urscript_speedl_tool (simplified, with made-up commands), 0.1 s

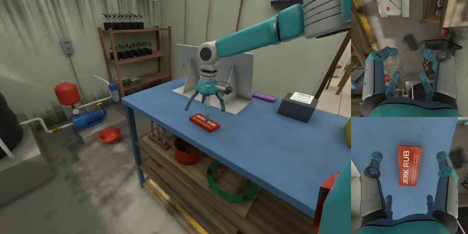R 119 307 553, 1 100 0, -100 1 6, 126, tips 0 -73 123, 73 0 123, 0 73 123, -73 0 123. L -385 84 11, 0 100 -1, -5 -1 -100, 64, tips 0 39 123, 39 0 123, 0 -39 123, -38 0 123. Base. Head -42 32. Camera 381, 0 53 85, 100 0 0

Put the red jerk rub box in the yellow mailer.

right: speedl(in_tool([-0.002, -0.008, 0.059, 0.00, 0.00, 0.09]), a=5)
right: rq_move(0)
right: set_thumb([0.000, 0.020, -0.007])
right: set_index([-0.025, 0.000, 0.000])
right: set_middle([0.000, -0.025, 0.000])
right: set_ring([0.025, 0.000, 0.000])
left: speedl(in_tool([0.000, 0.000, 0.000, 0.00, 0.00, 0.00]), a=5)
left: rq_move(125)
left: set_thumb([0.000, 0.000, 0.000])
left: set_index([0.000, 0.000, 0.000])
left: set_middle([0.000, 0.000, 0.000])
left: set_ring([0.000, 0.000, 0.000])
set_base([0.000, 0.000, 0.00])
set_head([0.00, 0.00])
